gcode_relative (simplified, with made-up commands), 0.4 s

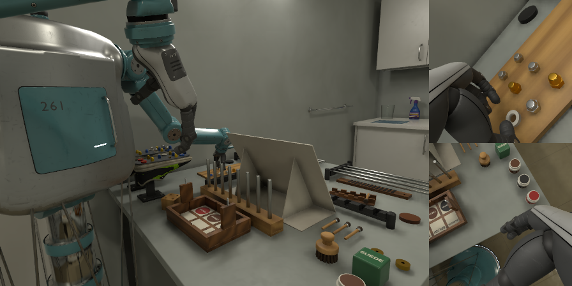R 413 -6 378, -72 23 -65, 69 19 -70, 96, tips 15 -12 123, 21 106 124, 4 106 125. L 65 748 35, 0 0 -100, 83 -55 0, 18, tips 17 -24 106, 17 -70 108, 7 -44 74. Base. Camera 724 -312 416, -54 82 -18, 84 54 -4

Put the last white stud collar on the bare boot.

T2 G91 G1 X0.4 Y-1.2 Z-22.0 A0.0 B0.0 C0.0 S17.8
